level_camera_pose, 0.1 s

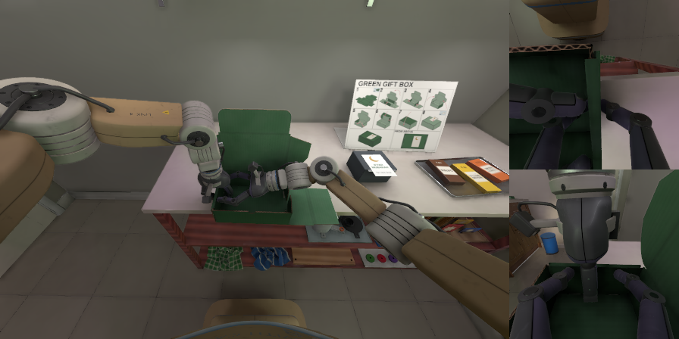R -99 434 339, -95 31 5, 5 0 100, 60, tips 0 -38 146, 0 38 147. L -118 485 339, 0 100 9, -100 0 4, 6, tips 0 13 145, 0 -9 145. Base. Head 0 45. Camera 1313, 0 71 70, 100 0 0
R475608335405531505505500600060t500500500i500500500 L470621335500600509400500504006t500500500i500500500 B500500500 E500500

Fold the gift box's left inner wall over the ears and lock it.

R475611335405531505505500600060 L470621335500600509400500504000t500496499i500507497
